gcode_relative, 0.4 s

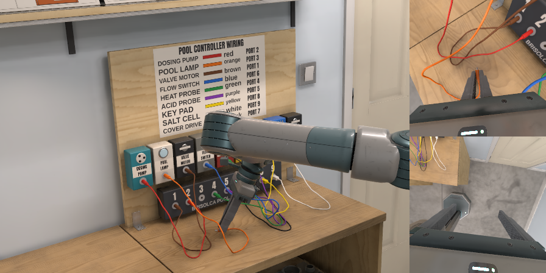R 424 -377 560, 0 0 -100, 0 -100 0, 128. L 649 362 30, 20 40 -89, 90 -44 0, 10. Base. Camera -643 1184 783, 82 -49 -29, -53 -85 -5

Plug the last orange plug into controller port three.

T2 G91 G1 X5.6 Y-8.5 Z7.9 A0.1 B0.2 C-15.8 S0.1
